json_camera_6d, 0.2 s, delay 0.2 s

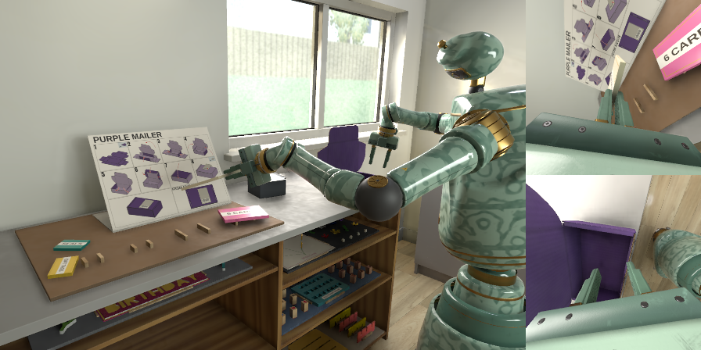R 480 -50 1490, -15 94 31, 87 27 -41, 47. L -99 -3 1052, -80 25 55, 32 95 3, 7. Base. Camera 440, 1 -97 -23
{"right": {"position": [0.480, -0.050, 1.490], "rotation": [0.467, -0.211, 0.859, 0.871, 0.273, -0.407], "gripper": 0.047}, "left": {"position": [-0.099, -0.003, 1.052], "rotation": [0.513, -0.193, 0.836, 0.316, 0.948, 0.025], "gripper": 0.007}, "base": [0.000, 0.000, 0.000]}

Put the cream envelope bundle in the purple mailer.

{"right": {"position": [0.482, -0.050, 1.491], "rotation": [0.467, -0.208, 0.859, 0.871, 0.276, -0.407], "gripper": 0.047}, "left": {"position": [-0.096, -0.005, 1.053], "rotation": [0.511, -0.191, 0.838, 0.314, 0.949, 0.025], "gripper": 0.000}, "base": [-0.053, -0.046, -0.162]}
